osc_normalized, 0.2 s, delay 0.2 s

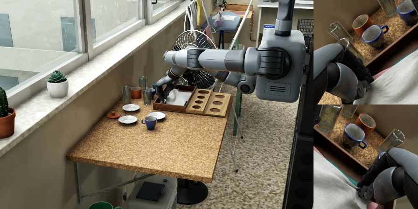R 595 -343 49, -8 4 -100, 99 8 -8, 0, tips 15 41 124, 24 52 125, 6 52 125, -13 48 121. L 596 -186 50, -7 -4 -100, -100 5 6, 0, tips 14 -47 121, 24 -53 124, 6 -56 125, -13 -50 121. Base. Camera 91 1618 794, 27 -88 -39, -96 -29 0

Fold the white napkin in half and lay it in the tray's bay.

[-0.012, 0.002, 0.004, 0.000, 0.000, 0.000, 0.76, -0.018, -0.207, 0.055, 0.013, 0.157, 0.031, 0.000, 0.090, 0.019, -0.001, 0.071, 0.001, -0.010, 0.003, 0.005, 0.000, 0.000, 0.000, 0.71, -0.012, 0.188, 0.050, 0.013, -0.126, 0.025, 0.000, -0.096, 0.013, -0.007, -0.061, 0.000, 0.000, 0.000, 0.000]
